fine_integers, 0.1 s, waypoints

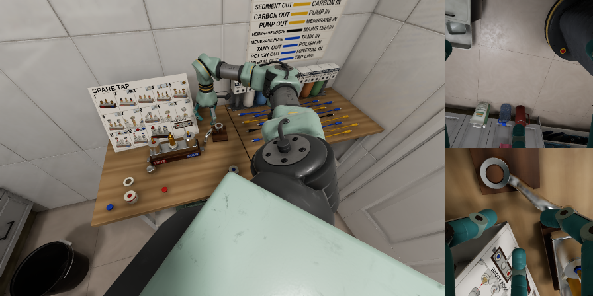R 450 -546 130, 0 1 -100, -5 100 1, 54, tips 0 -35 147, 30 17 147, -30 18 147. L 344 384 338, 0 0 -100, 0 -100 0, 142, tips 0 82 147, 71 -41 147, -71 -41 147. Base. Head -57 50. Camera 66 -65 652, 34 -54 -77, -84 -54 0
45043,-54608,12984,862,-31373,-150,5368,0,-3503,14655,2991,1736,14665,-3020,1750,14694,34414,38436,33764,31414,3,-25,14210,0,8200,14657,7109,-4106,14653,-7110,-4103,14653,0,0,0,-10018,8811

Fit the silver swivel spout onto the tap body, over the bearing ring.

43138,-59521,9635,587,-31395,-87,5389,0,-3539,14652,2996,1748,14659,-3025,1763,14688,34401,38472,33752,31414,5,-9,14210,0,8202,14656,7109,-4106,14652,-7110,-4103,14653,9,-1,-6,-9987,8810
